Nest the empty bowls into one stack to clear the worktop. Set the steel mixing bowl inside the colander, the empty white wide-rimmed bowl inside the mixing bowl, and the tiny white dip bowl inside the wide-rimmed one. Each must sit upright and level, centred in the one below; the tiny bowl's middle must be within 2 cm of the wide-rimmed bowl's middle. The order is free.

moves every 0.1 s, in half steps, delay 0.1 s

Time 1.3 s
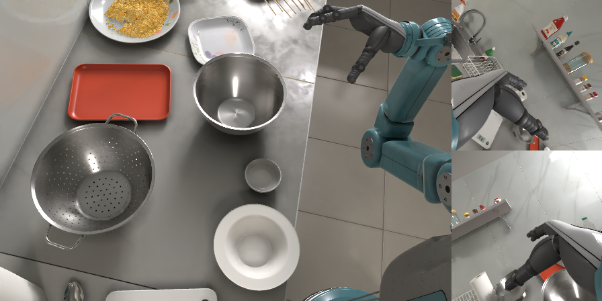C562 R555634370422514439439466571096t515488623i521606624m504606625e607707362 L532590226452499588585475546096t515512623i521394624m504394625e565642152

hold
R501506503505500498500t500506501i500494501m500494500
R498514508512498495500t500511501i500489501m500488500
R497526514518494492500t500511501i500488501m500488500
R497534519526492489500t500512500i500488500m500488500
R497540521532492488500t500512500i500489500m500488500
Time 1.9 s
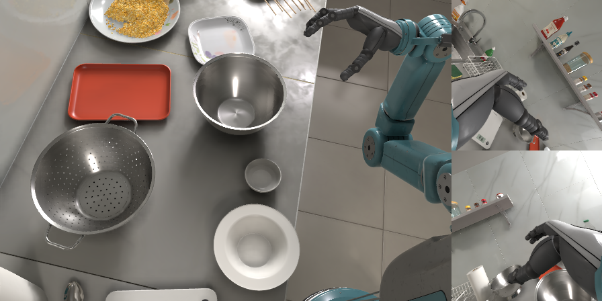C562 R554638372424523439435462566081t515499624i521594626m504595625e608706362 L532590226453499588585475546096t515512623i521394624m504394625e565642152

R496542523533492486500t500512500i500489500m500488500
R495542522534492484500t500513500i500489500m500488500
R496542520536492485500t500501500i500500499m500499500
R496544520535494487500t500511499i500494499m500497499
R496544520533494486500t500501500i500497500m500497500
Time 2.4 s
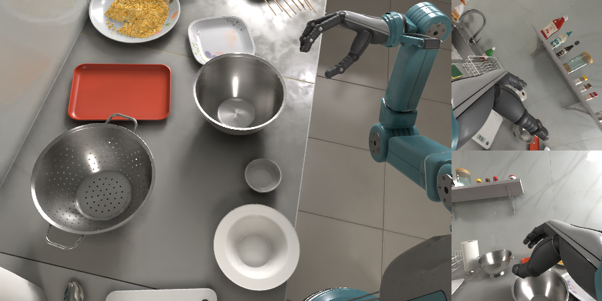C562 R554651378433550445426452547054t515513624i521581625m504582625e611704365 L532590226453499588585475546096t515512623i521394624m504394625e565642152

R496544520533492486500t500504500i500495500m500495500
R495542522533492486500t500501500i500497500m500496500
R495542522536492485500t501509499i500494500
R496544520536492485500t501522496i500487498m500494499
R497544519533492486500t500503500i500498500m500498500
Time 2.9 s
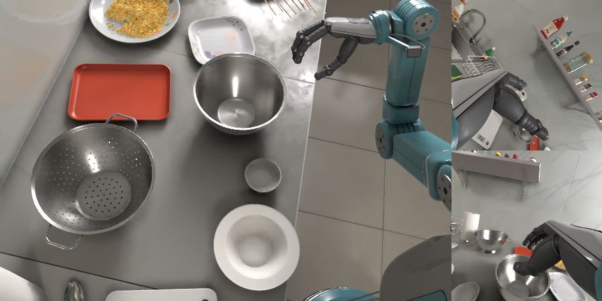C562 R553663384444572460417451526040t516521624i521574625m504577625e615702366 L532590226453499588585475546096t515512623i521394624m504394625e565642152

R495544518533492486500t499494501i500504501e532492504
R494546519535492487500m500502501e539490503
R496548520535492487500e530494500
R497550519533494486500i500501500e515502497
R495554518533494486500e515504494
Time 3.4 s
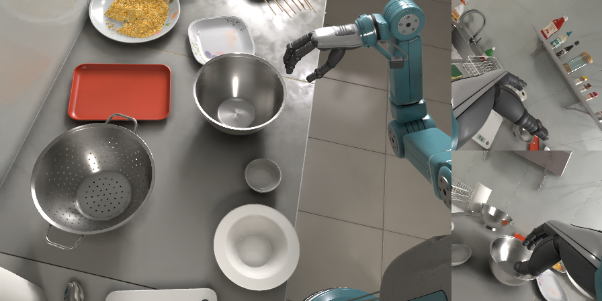C562 R552676390456588481410456506042t515519624i521575626m504575625e621701367 L532590226453499588585475546096t515512623i521394624m504394625e565642152

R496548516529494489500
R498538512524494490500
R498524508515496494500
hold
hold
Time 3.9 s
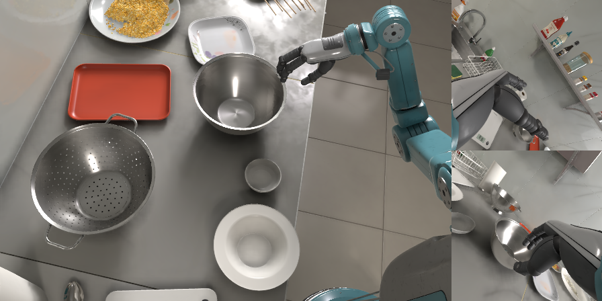C562 R551686394464593497407464493042t515518624i521575626m504575626e625702366 L532590226453499588585475546096t515512623i521394624m504394625e565642152

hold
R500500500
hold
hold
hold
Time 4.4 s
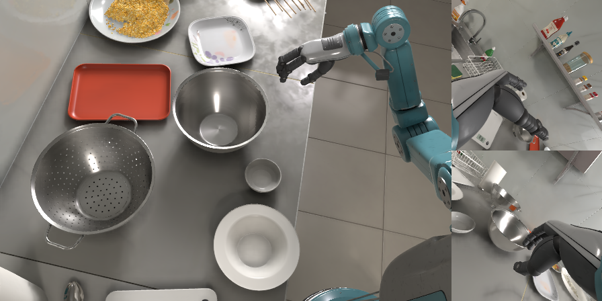C562 R551686394464593497407464493042t515518624i521575626m504575626e625702366 L532590226453499588585475546096t515512623i521394624m504394625e565642152

hold
hold
R485500482
R466502463
R447504443
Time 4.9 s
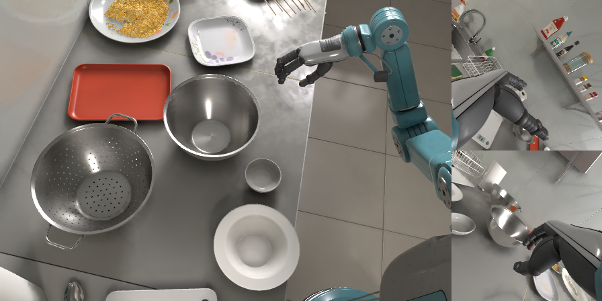C562 R549686391464593497407464493042t515518624i521575626m504575626e624702366 L532590226453499588585475546096t515512623i521394624m504394625e565642152

R436502433
R441502438
R455502453
R476500473
hold
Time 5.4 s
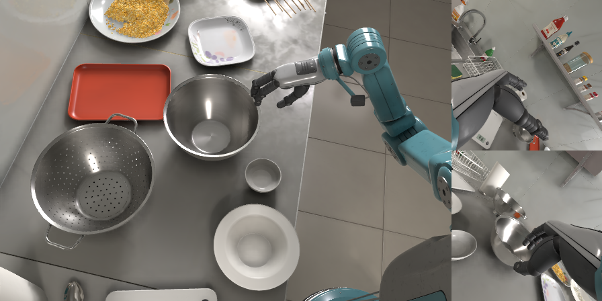C562 R536687377465593498407464493042t515518624i521575626m504575626e620703365 L532590226453499588585475546096t515512623i521394624m504394625e565642152

hold
hold
R495512502t500506500i500494500m500495500
R488524500
R485536498i500494500m500494500
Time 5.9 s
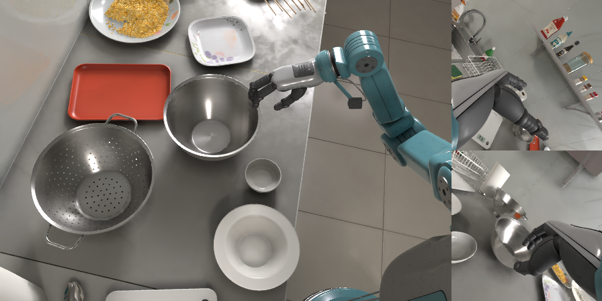C562 R535688377464593497407464493038t515521624i521573626m504573626e619704365 L532590226453499588585475546096t515512623i521394624m504394625e565642152

R483542498t500505500i500494500m500494500
R485542498t500504500i500494500m500494500
R487538499t500504500i500494500m500494500
R489528499t500504500i500494500m500494500
R494518499t500505500i500494500m500494500
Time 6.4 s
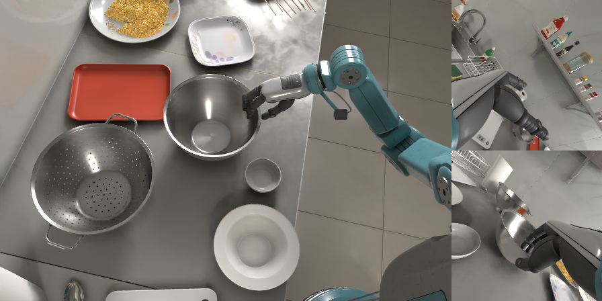C562 R531698376464593497407464493022t515527624i521564626m504565626e620707361 L532590226453499588585475546096t515512623i521394624m504394625e565642152

R497508501t500505500i500494500m500494500
Rt500499500i500493500m500494500
Rt500498500i500493500m500494500
Rt500498500i500498500m500494500
Ri500500499m500494499
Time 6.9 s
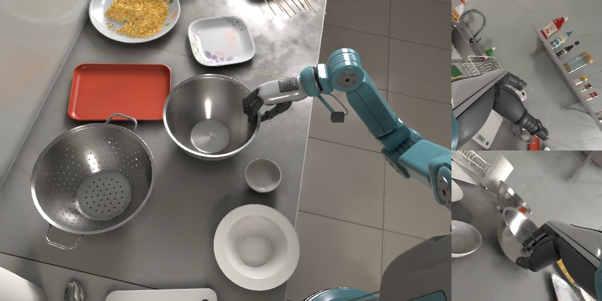C562 R530700376464593497407464493012t515529625i521556626m504556626e621708359 L532590226453499588585475546096t515512623i521394624m504394625e565642152

R500500500t501512497i499492497m500497498
Rt502522493i499485494m500495496
Rt503527490i499482492m500494495
Rt502521493i499485494
Rt503519493i497486494
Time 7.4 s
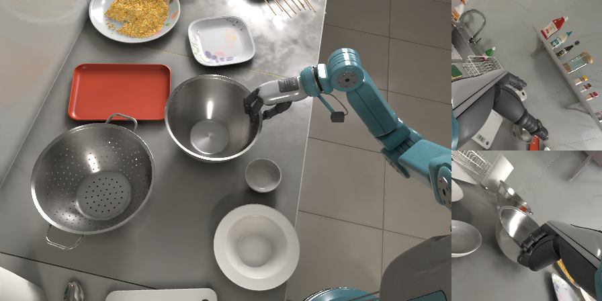C562 R530700376464593497407464493003t514534623i525550624m504553624e620708360 L532590226453499588585475546096t515512623i521394624m504394625e565642152

Rt505518494i495492497m501494498
Rt506521492i497491495m501493497
R500496500t506517494i498491496m501494498
R496482498t506519494i499488496m500492497
R496466495499502502500
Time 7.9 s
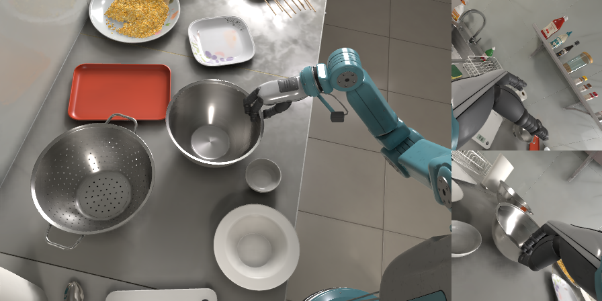C562 R530699376465593497407465493002t513535623i520550625m504554625e620708360 L532590226453499588585475546096t515512623i521394624m504394625e565642152

R494452494501504503500
R492440493
R489422491500502504500t506522491i497485492m501490494
R488408489500504504500t507525489i496484492m501490494e456460542
R486400488500504504500t508528488i498482491m501489494
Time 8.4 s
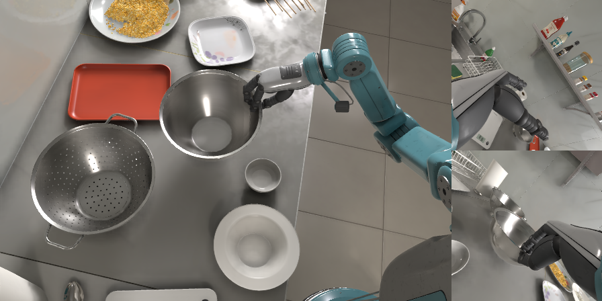C562 R528684375463593498407463495003t513534624i519550625m503553626e615702367 L532590226453499588585475546096t515512623i521394624m504394625e565642152

R484398487500504504500
R478402481500504504500
R469406474500506504500i499483492
R454418463499506506500
R439434453499506506500
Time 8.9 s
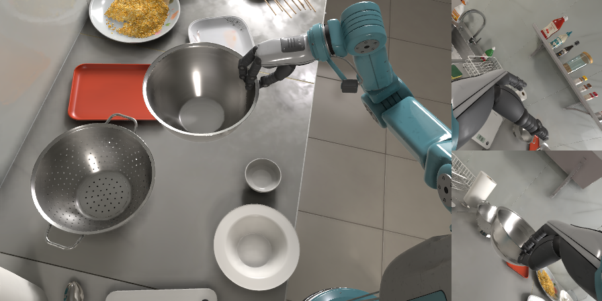C562 R522659369461592501408461500002t513534624i520550625m503552625e603685379 L532590226452499588585475546096t515512623i521394624m504394625e565642152

R431456443499504506500
R425472438500504504500
R419486435499504506500
R418494434499504506500
R418498437499504506500
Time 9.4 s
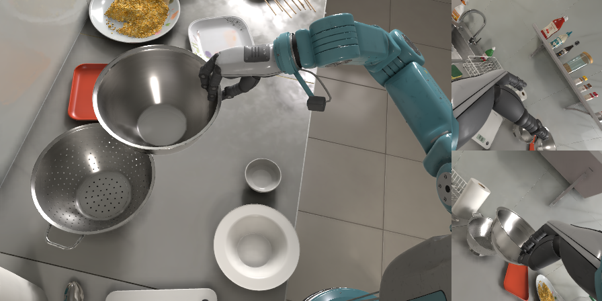C562 R502650354459591502409459504002t513534624i520550625m503552625e595659387 L532590226452499588585475546096t515512623i521394624m504394625e565642152

R420500438499504506500e473330474
R419506435499504506500t509529487e449356451
R419514432499504506500e430396441
R423524437499504506500e424434440
R432534444e427464446
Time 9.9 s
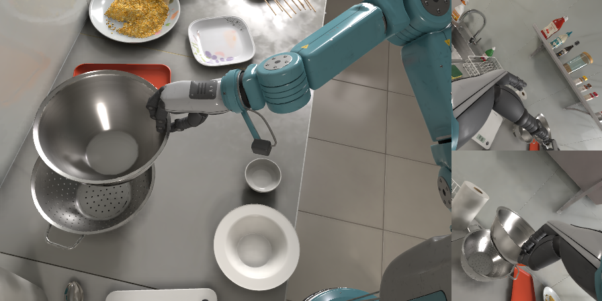C562 R481652338457590505410457509002t514534624i520550625m503552625e586619379 L532590226452499588585475546096t515512623i521394624m504394625e565642152

R450536459500502504500e442488461
R467530473500502504500e459500475
R484516487
R493504496
hold
